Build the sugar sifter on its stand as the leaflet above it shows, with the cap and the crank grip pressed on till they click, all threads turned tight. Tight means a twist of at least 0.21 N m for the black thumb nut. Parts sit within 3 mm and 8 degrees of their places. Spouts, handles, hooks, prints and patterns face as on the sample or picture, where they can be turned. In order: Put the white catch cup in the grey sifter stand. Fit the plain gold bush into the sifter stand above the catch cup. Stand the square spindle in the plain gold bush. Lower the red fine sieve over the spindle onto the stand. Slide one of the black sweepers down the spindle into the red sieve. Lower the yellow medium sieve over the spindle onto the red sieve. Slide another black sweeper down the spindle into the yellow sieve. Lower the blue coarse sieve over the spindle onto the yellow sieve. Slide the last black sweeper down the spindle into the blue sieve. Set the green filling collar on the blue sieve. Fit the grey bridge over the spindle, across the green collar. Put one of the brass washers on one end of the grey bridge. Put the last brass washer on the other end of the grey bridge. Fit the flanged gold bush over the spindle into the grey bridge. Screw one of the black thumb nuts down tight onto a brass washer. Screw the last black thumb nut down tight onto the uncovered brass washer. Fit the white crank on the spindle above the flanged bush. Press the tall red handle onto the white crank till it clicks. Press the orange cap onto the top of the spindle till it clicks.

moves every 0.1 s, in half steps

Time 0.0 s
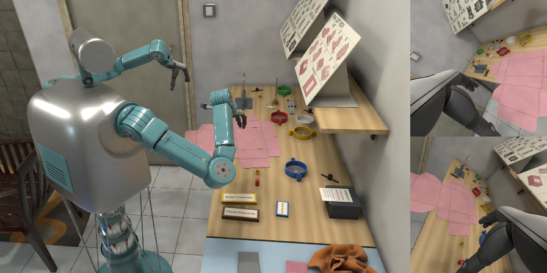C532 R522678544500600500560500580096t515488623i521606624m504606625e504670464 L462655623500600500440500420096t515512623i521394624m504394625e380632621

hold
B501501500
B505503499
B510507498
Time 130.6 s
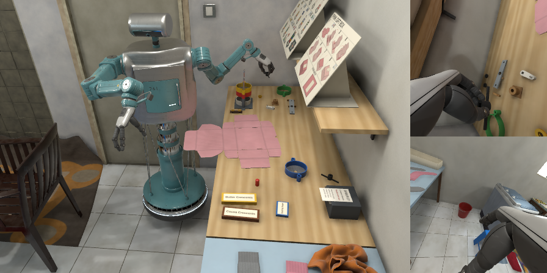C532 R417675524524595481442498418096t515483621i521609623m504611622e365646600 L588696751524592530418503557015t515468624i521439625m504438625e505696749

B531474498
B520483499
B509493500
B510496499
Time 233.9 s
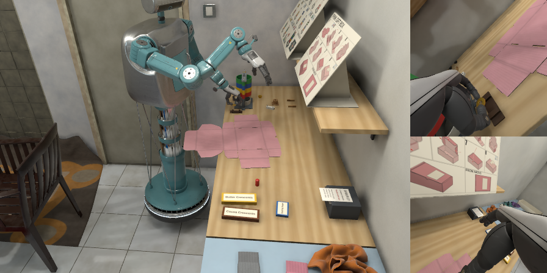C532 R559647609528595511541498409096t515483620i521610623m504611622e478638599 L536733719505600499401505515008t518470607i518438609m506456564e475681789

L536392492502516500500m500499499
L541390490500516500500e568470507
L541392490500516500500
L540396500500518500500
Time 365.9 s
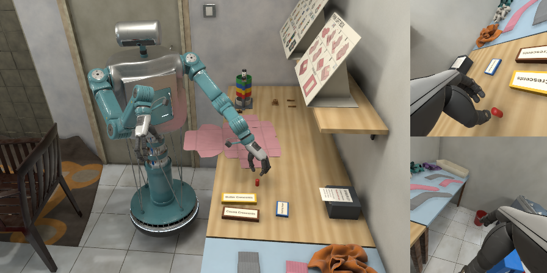C532 R441677514528595488465498406096t515483620i521610623m504611622e394685570 L548727538503600498420503560027t515474624i524432626m506432625e514687626

hold
hold
hold
L500518500
L500536498
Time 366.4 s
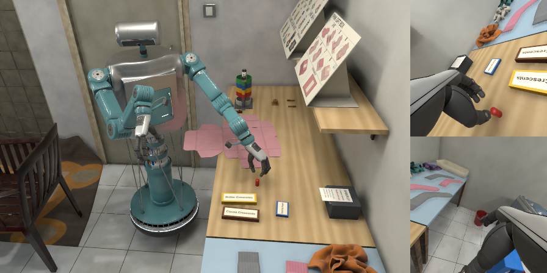C532 R441677514528595488465498406096t515483620i521610623m504611622e394685570 L548729539503600498420503559027t515474624i524432626m506432625e514688626

L500550500
L500550500
L500544500
L500530500
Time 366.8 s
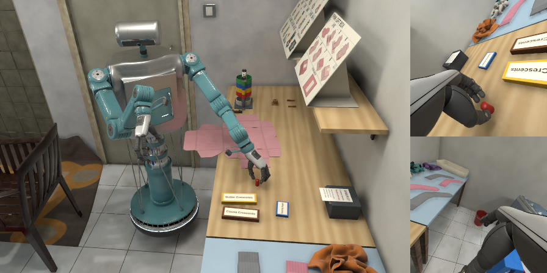C532 R441677514528595488465498406096t515483620i521610623m504611622e394685570 L548739538503600498420503560027t515474624i524432626m506432625e511689626

L500516500
hold
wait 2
Lt500496500i500506500m500505500
hold
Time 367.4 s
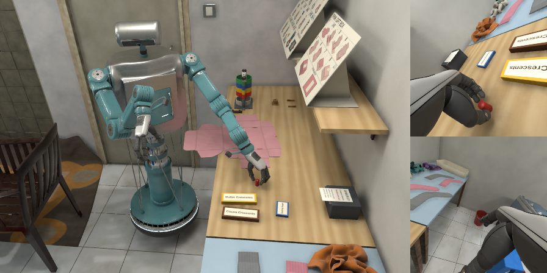C532 R441677514528595488465498406096t515483620i521610623m504611622e394685570 L548740538503600498420503559026t515474624i524433626m506433625e511690626

Lt500496500i500506499m500505500
Lt500497500i500507499m500505500
Lt500497500m500505500
Lt500497500m500505500
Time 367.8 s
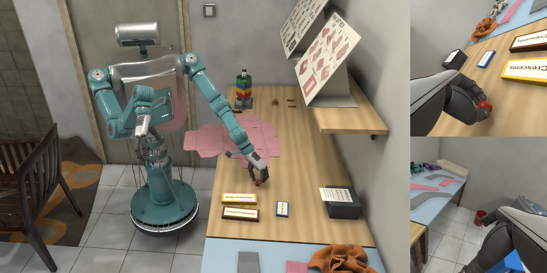C532 R441677514528595488465498406096t515483620i521610623m504611622e394685570 L548740538503600498420503559014t515469624i524442625m506440625e511690626

Lt500501500i499504500m500505500
Lt500498499i499500500m500501499
Lt500492498i499502499m500502498
Lt501486496i499503498m500503497
